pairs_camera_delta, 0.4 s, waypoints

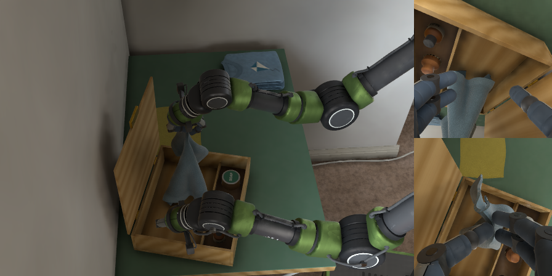R -63 -23 1455, -7 33 94, 96 -23 15, 0, tips 0 3 140, 12 18 146, -12 20 146. L -64 216 1388, -6 21 98, -99 12 -9, 60, tips 0 39 145, 12 -38 147, -12 -38 147. Base. Camera 1349, -1 -66 -75

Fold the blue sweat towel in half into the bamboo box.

R: position x=-9 y=-16 z=-31 rotation rx=+3.6 ry=-0.6 rz=-0.1 thumb thumb_x=+0 thumb_y=+11 thumb_z=-6 index index_x=+0 index_y=-18 index_z=-7 middle middle_x=+0 middle_y=-14 middle_z=-5 | L: position x=+0 y=+0 z=+0 rotation rx=+0.0 ry=+0.1 rz=+0.0 grip=+1 thumb thumb_x=+0 thumb_y=+0 thumb_z=+0 index index_x=+0 index_y=+0 index_z=+0 middle middle_x=+0 middle_y=+0 middle_z=+0 | base forward=+0 left=+0 turn_left=+0.0
